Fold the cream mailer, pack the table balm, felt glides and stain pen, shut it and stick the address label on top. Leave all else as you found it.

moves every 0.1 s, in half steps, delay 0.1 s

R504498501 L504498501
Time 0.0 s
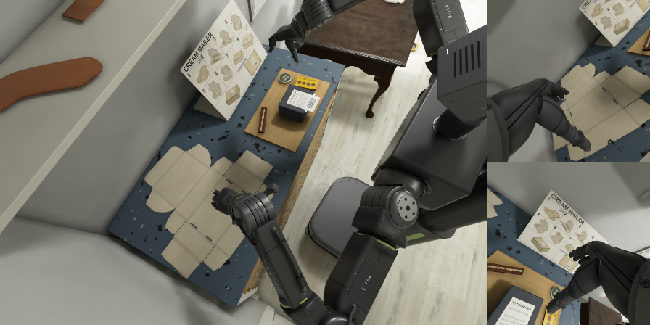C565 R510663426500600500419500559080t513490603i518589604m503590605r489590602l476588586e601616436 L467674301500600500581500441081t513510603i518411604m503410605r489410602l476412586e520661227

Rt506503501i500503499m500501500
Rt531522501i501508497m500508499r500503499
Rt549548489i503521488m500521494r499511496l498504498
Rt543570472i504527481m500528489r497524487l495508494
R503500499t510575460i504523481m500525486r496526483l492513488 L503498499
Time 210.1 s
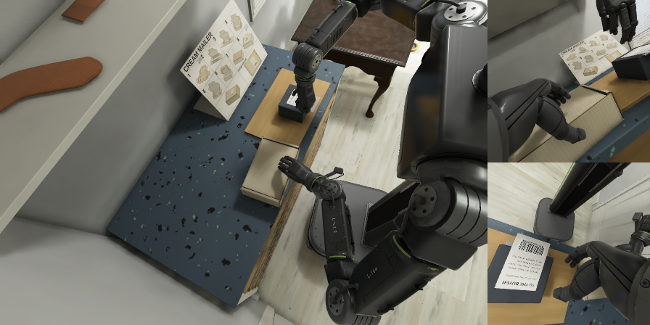C565 R525698403458585531552551431049t512508605i520570605m505570606r492534555l482533550e584632450 L513716345476584549572549452061t513497604i518424605m503424605r489424602l477422591e537673239

R580532533522450497500
R573532528520454499500
R561526524516462497500
R543518516511474498500
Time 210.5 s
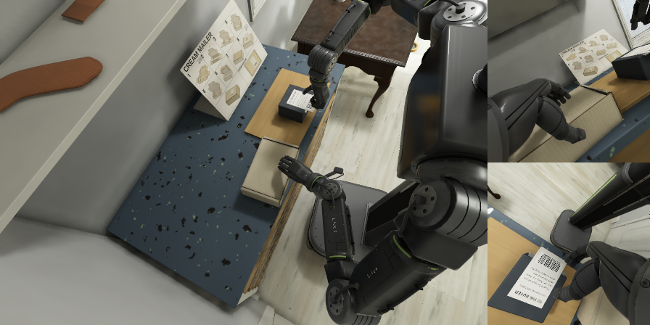C565 R535703407452583529566556450049t512508605i520570605m505570606r492534555l482533550e590632452 L513716345476584549572549452061t513497604i518424605m503424605r489424602l477422591e537673239

hold
R510504501503494499500
hold
hold
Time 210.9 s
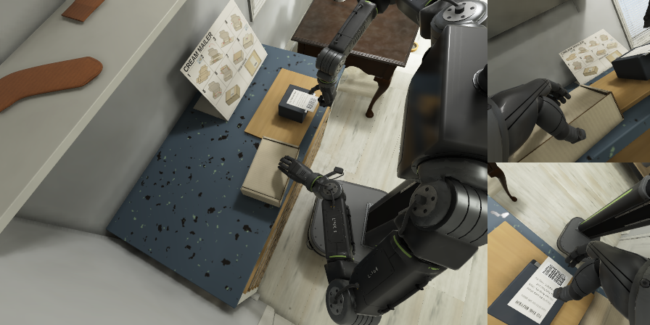C565 R540705409449582527572558461049t512508605i520570605m505570606r492534555l482533550e594632452 L513716345476584549572549452061t513497604i518424605m503424605r489424602l477422591e537673239

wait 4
R501500498
hold
hold
R500508500 L506474496t500502500i500498500m500497500r500497500l500498499
R497520501 L510450491498502499500i500499500m500498500r500498500l500499500
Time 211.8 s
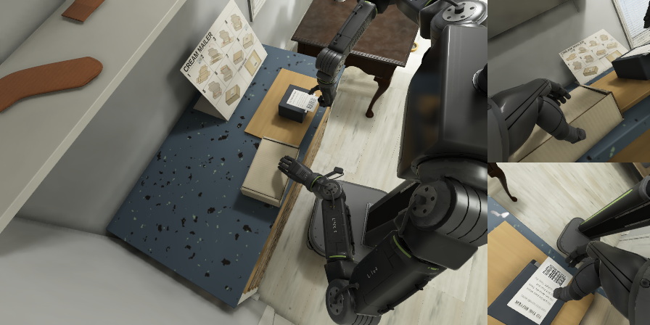C565 R540706409449582527572558461049t512508605i520570605m505570606r492534555l482533550e594632452 L513716345476584549572549452061t512497604i518423605m503424605r489423602l477422591e537673239

R497538503 L502436482493508495500t500506500i500494500m500494500r500494500l500495498
R495550502501498498500 L489440473486516491500t500502500i500499500m500499500r500499500l500498499
R494550504 L469456461479524486500t500504500i500497500m500497500r500496500l500497498
R495542502t500501500i500498500m500497500 L454472456473530482500t500501500r500499500l500499499
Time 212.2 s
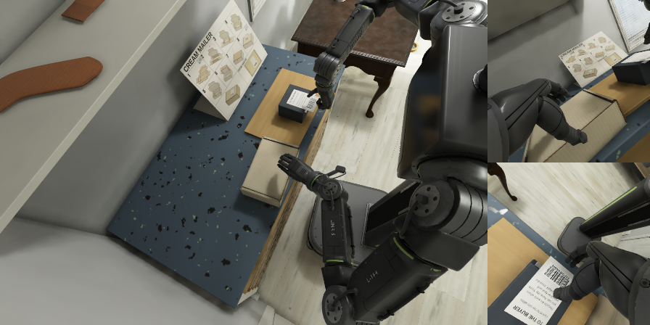C565 R540711410450582527572557461049t512508605i520570605m505570606r492534555l482533550e593634452 L513708342480586546571545446069t512501604i518420605m503420605r489420602l477419590e534669236

R497526501t500503500i500495500m500495500 L445482451470534478500r500498500
Rm500495500 L442486449468536478500l500501501
Ri500495500m500495500 L440486449470536478500
Rt500503500i500495500m500494500 L440488449470536478500i500501500r500501500
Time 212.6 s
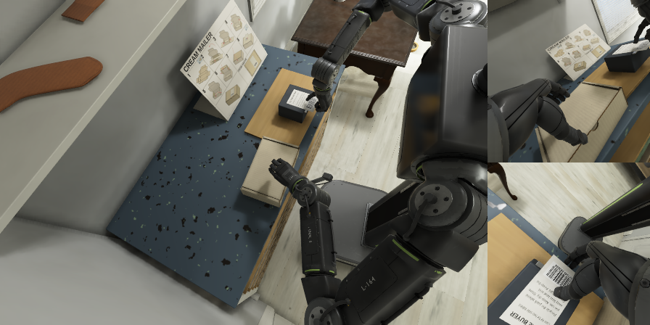C565 R539716410450582527573557461043t512510605i520566605m505565606r492534555l482533550e591636451 L505706335497594533564528428071t512503604i518419605m503419605r489418602l477418589e523654231

Rt500504500i500495500m500495500 L441488451471536479500l500499500
Ri500494500m500494500 L443490452473536482500
Rt500505500i500495500m500494500 L445494457477538487500e445400523
Rt500505500i500494500m500494500 L448500460483542494500m500501500l500499500
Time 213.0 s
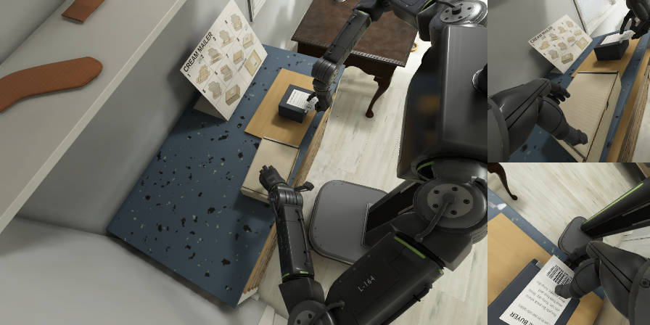C565 R539716410450582527573557462032t512514605i520560606m505559606r492534555l482533550e591636451 L497705327512598517550509414071t512503604i518420605m503419605r489419602l477419589e514638230

Rt500506500i500494500m500494500 L452504463489544500500
Rt500506500i500494500m500494500 L455510467495546507500
Rt500507500i500494500m500494500 L460512471499548510500
Rt500507500i500494500m500494500 L463514474502550511500
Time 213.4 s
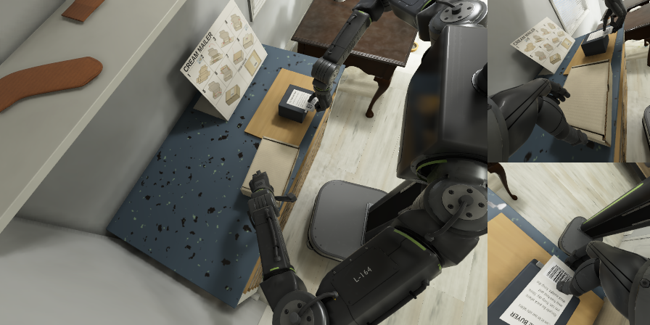C565 R539716410450582527573557461018t513521605i520553606m505551606r492534555l482533550e591636451 L490706321515598508528504404071t512503604i518420605m503419605r489419602l477418589e507626234

Rt500507500i500494500m500494500 L466516475504552512500
Rt500507499i500494499m500494499 L466516475506552513500
Rt500503499i500493499m500495499 L467518473506552513500
Rt500506498i499497499m500499499 L469518474504552512500
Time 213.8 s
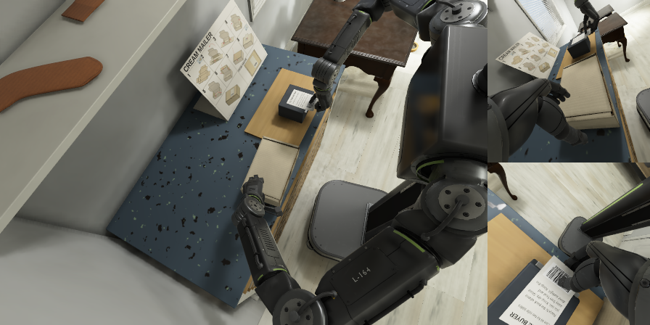C565 R539715410450582527573557461005t513527605i520547606m505543605r492534555l482533550e591636451 L483709317510599506498506400070t512503604i518420605m503419605r489419602l477418589e507631235

Rt501510497i499496498m500499498r500500498l500500499 L474516478502544511500
Rl500500498 L478512484503536510500
Rm500498499r500500497 L487508489
Rl501500498 L494502494
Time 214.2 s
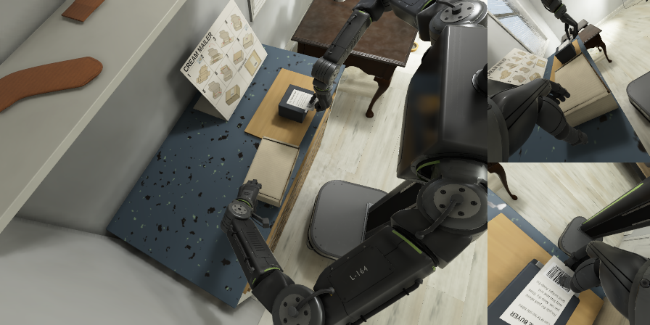C565 R539715410450582527572557461003t513529604i520545605m505543604r492534554l482533548e591636451 L479711314507600506478507403070t512503604i518420605m503419605r489419602l477418589e507634237

R500496500t501509497i499496499m500497499r500500498l501501498
R499490502t501510497r500500498
R495478502t501511497i499496499m500497499r500500498l500500498
R492468506t501511497i499496499m500496498r500500498l500500498
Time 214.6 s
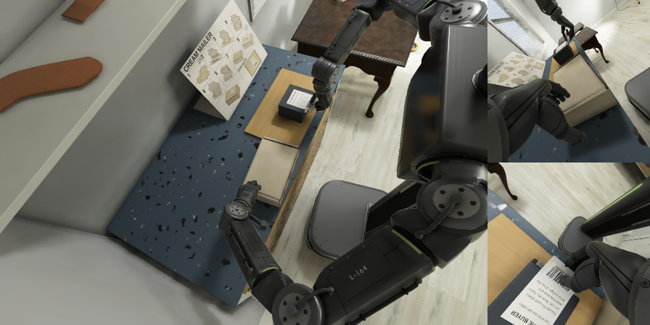C565 R538714410450582527573557462000t513531604i520543604m505542604r492534551l482534546e591635451 L479711313506600506475507403070t512503604i518420605m503419605r489419602l477418589e507635237

R487460506m499495498r500500498
R485454507i499497499m499494497r500501498l500501498
R481446510m499493497
R476438513m500494497r500501499e491464507
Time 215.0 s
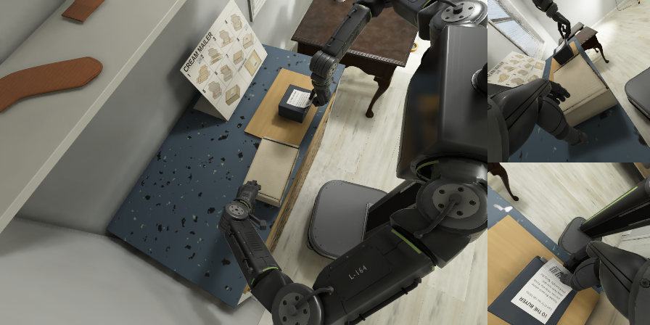C565 R536708412450582527573557461000t513533604i519542604m505542604r492534548l482534544e591633452 L479711313506600506475507403070t512503604i518420605m503419605r489419602l477418589e507634237

R471424515r500501499l500501499e487450508 Le494496504
R471412515i500496499e483440507
R476414513e489442507
R481426510e490446505
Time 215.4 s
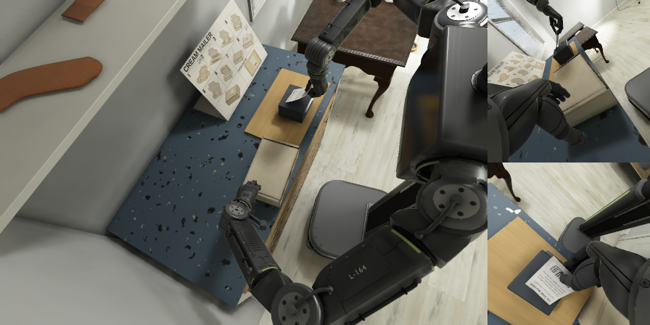C565 R532695414450582527573557462000t513533604i520543605m505541604r492535548l482535543e590625453 L478711313506600506475507403070t512503604i518420605m503419605r489419602l477418589e507634237

R489452507t500509497m499495497r499501499
hold
hold
R500496500
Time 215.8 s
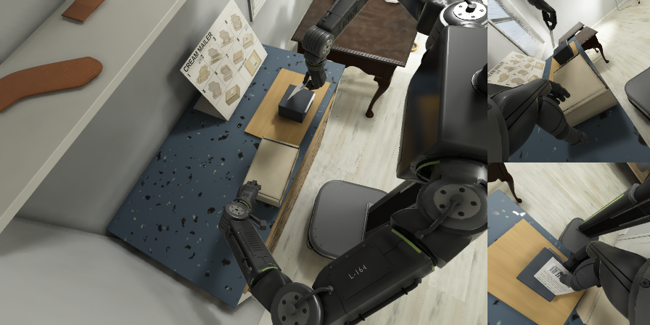C565 R530689415450582527573557461000t513532604i520542605m505541604r491536547l482535543e589620453 L479711313506600506475507403070t512503604i518420605m503419605r489419602l477418589e506634237

hold
hold
Li500499500
Lt514492502i500493498m500497500
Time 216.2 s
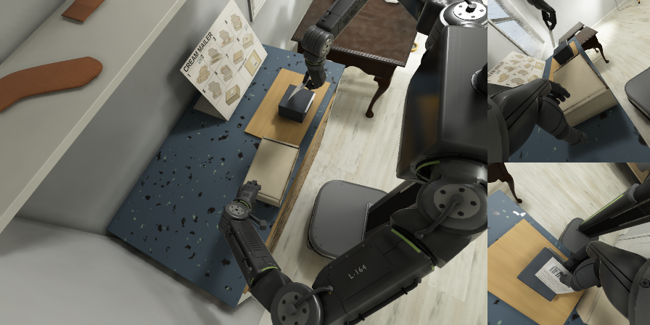C565 R530689415450582527573557461000t513532604i520542605m505541604r491536547l482535543e589620453 L479711313506600506475507403071t512503604i518419605m503419605r489419602l477418589e506634237

Lt539470496i502482494m500486500r500492499l499498499
Lt548447482i503472487m500470494r499483496l497495498
Lt532432466i504470481m500463486r497468487l493485490
Lt500436462i503478483m500468482r496471484l491481485
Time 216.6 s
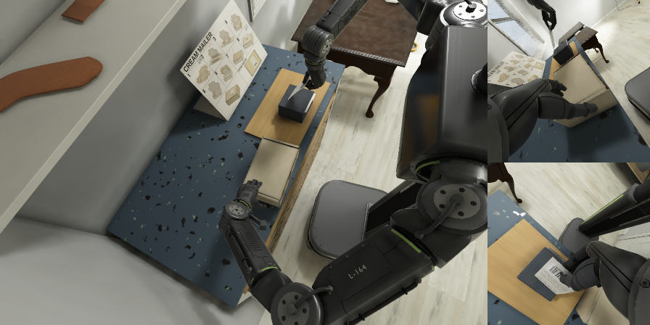C565 R530689415450582527573557461000t513532604i520542605m505541604r491536547l482535543e589620453 L479711313506600506475507403057t558467596i520397597m503398603r489407600l475415587e506634237

Lm500483489r497479485
Li501495495m500493494r498490490
Lt490493497i500498498m500496497
R501498496 Li500499498r500498498
